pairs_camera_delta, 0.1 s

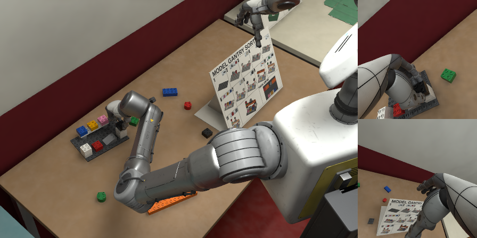R 223 -280 1369, -6 67 74, -37 -70 61, 104, tips 9 -10 133, 25 112 135, 7 113 135, -11 113 131. L -226 16 1637, -6 66 75, 70 56 -45, 25, tips 15 -28 134, 27 -68 135, 9 -70 135, -11 -47 60. Base. Camera 1306, 7 -67 -74

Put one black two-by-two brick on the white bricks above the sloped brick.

R: position x=+0 y=+0 z=+0 rotation rx=+0.0 ry=-0.1 rz=+0.1 | L: position x=+0 y=+2 z=+2 rotation rx=+0.0 ry=-0.1 rz=+0.1 grip=-15 thumb thumb_x=+8 thumb_y=-42 thumb_z=-19 index index_x=-4 index_y=+23 index_z=-9 middle middle_x=-3 middle_y=+20 middle_z=-9 ring ring_x=+0 ring_y=+1 ring_z=+0 | base forward=+0 left=+0 turn_left=+0.0
